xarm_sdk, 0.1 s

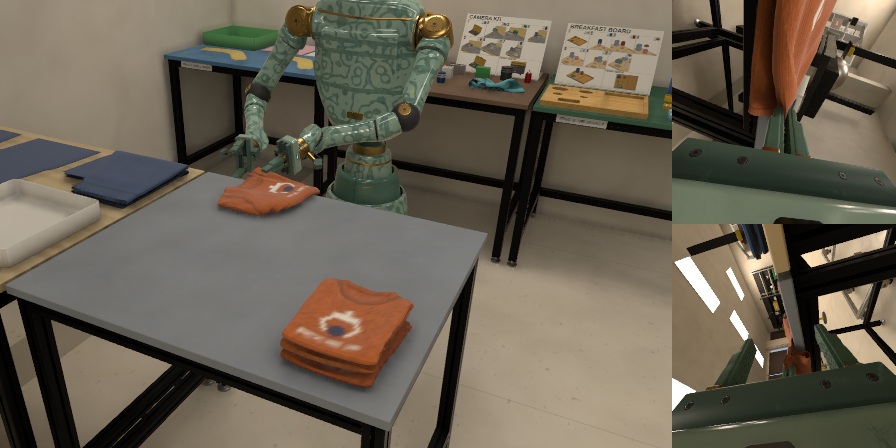R 588 -212 5, 97 26 1, 0 2 -100, 77. L 637 -70 25, 94 -26 -23, 24 1 97, 4. Base. Camera 2030 778 686, -81 -36 -45, -42 91 3
right.set_servo_cartesian([587.7, -212.0, 5.2, -89.6, 0.8, -75.0])
right.set_gripper_position(595)
left.set_servo_cartesian([636.6, -69.8, 24.9, 103.5, 4.1, 75.6])
left.set_gripper_position(28)
base.move(0.0, 0.0, 0.0)

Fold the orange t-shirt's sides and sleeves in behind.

left.set_servo_cartesian([636.3, -69.8, 26.6, 103.7, 4.6, 75.8])
left.set_gripper_position(0)
base.move(0.1, 0.0, 0.0)
